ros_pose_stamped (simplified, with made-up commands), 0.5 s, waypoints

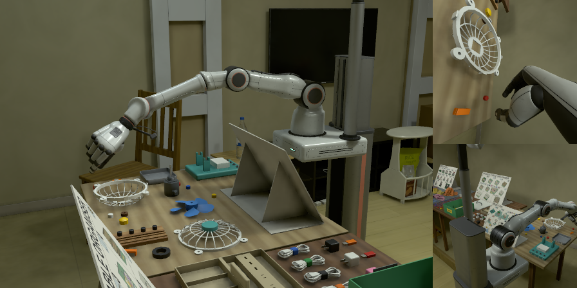R 997 15 87, 50 -34 -80, 56 83 0, 22, tips 21 36 177, 21 97 178, 9 62 106, -14 57 94, -30 56 84. Base. Camera 1069 1789 631, -29 -92 -26, -95 31 -1
pose: {position: {x: 0.9971, y: 0.0148, z: 0.0866}, orientation: {x: 0.278, y: 0.906, z: -0.092, w: 0.305}}
gripper: {position: 0.0216}
thumb: {thumb_x: 0.0215, thumb_y: 0.0363, thumb_z: 0.1766}
index: {index_x: 0.0215, index_y: 0.0965, index_z: 0.1778}
middle: {middle_x: 0.0090, middle_y: 0.0619, middle_z: 0.1057}
ring: {ring_x: -0.0140, ring_y: 0.0570, ring_z: 0.0937}
little: {little_x: -0.0299, little_y: 0.0556, little_z: 0.0842}
base: {forward: 0.0000, left: 0.0000, turn_left: 0.000}

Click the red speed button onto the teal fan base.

pose: {position: {x: 1.0033, y: 0.0186, z: 0.0640}, orientation: {x: 0.228, y: 0.911, z: -0.080, w: 0.334}}
gripper: {position: 0.0217}
thumb: {thumb_x: 0.0214, thumb_y: 0.0362, thumb_z: 0.1766}
index: {index_x: 0.0218, index_y: 0.0975, index_z: 0.1776}
middle: {middle_x: 0.0089, middle_y: 0.0618, middle_z: 0.1057}
ring: {ring_x: -0.0141, ring_y: 0.0571, ring_z: 0.0938}
little: {little_x: -0.0300, little_y: 0.0558, little_z: 0.0839}
